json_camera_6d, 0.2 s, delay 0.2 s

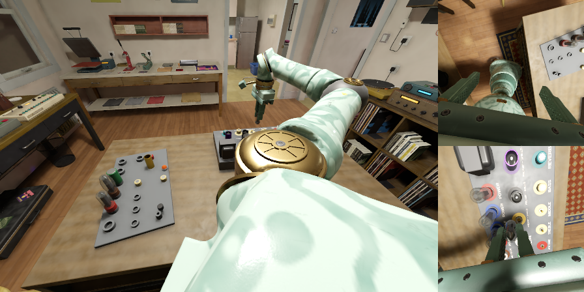R 173 -133 699, -1 78 62, -21 -61 77, 20. L -346 120 124, 0 78 63, 31 -60 74, 110. Base. Head -72 39. Camera 548, 0 -78 -63
{"right": {"position": [0.173, -0.133, 0.699], "rotation": [-0.978, 0.125, -0.168, -0.209, -0.608, 0.766], "gripper": 0.020}, "left": {"position": [-0.346, 0.120, 0.124], "rotation": [-0.951, -0.195, 0.240, 0.309, -0.597, 0.740], "gripper": 0.110}, "base": [0.000, 0.000, 0.000], "head": [-1.257, 0.682]}

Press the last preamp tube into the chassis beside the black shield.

{"right": {"position": [0.216, -0.103, 0.755], "rotation": [-0.978, 0.132, -0.163, -0.210, -0.611, 0.763], "gripper": 0.000}, "left": {"position": [-0.346, 0.121, 0.125], "rotation": [-0.951, -0.195, 0.241, 0.309, -0.597, 0.740], "gripper": 0.110}, "base": [0.000, 0.000, 0.000], "head": [-1.256, 0.682]}
